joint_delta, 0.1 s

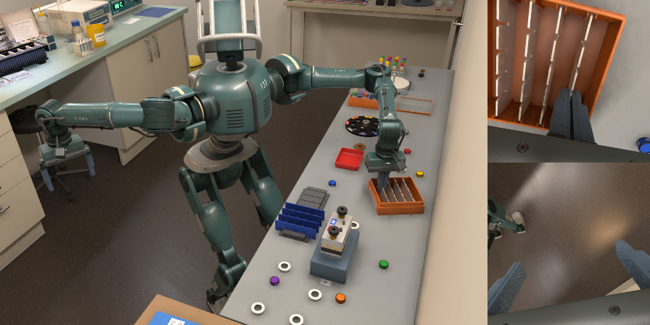R joints 121 27 69 110 62 86 40, 57 -590 192, 0 0 -100, 0 -100 0, 110. L joints 95 44 -100 90 93 -83 10, 509 235 40, 0 1 -100, -58 -81 -1, 1. Torso joints 343. Base. Camera 1226 -757 915, -70 46 -55, 57 82 -5

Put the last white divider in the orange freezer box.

L500500500500500500500513 B500500500
